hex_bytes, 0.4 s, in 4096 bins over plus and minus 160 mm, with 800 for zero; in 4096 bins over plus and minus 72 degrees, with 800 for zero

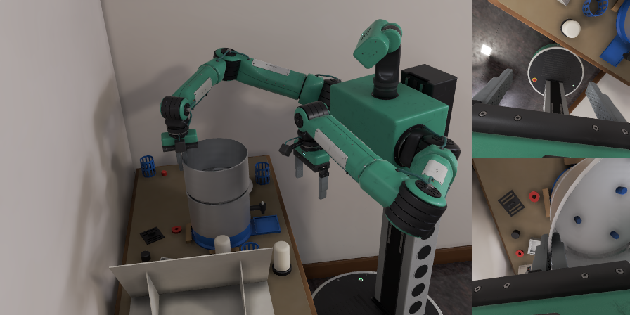R -228 847 1399, 0 100 0, 99 0 15, 4. L 157 791 1174, -1 100 0, -42 -1 91, 110. Base. Camera 1150, -3 51 86, 100 6 0

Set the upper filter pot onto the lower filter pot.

8067F5894800800800FF67FA8027FE800800800000800800800
